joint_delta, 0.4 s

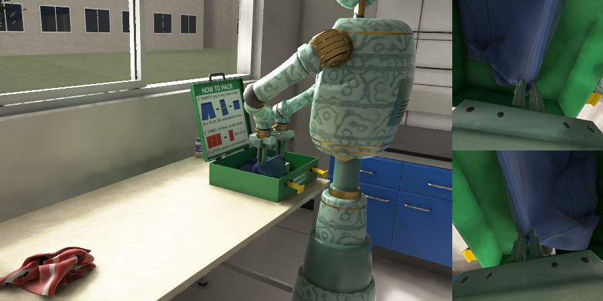R joints 50 33 -90 89 79 -81 -3, 376 -167 123, -1 0 -100, 100 -2 -1, 10. L joints 57 5 -101 70 84 -80 6, 382 -3 123, 1 0 -100, -100 2 -1, 10. Torso joints 570. Base. Camera -520 1613 684, 54 -80 -27, -82 -57 3

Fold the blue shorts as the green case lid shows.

R470499491498460527507495 L472499486499465523511496 B500500500
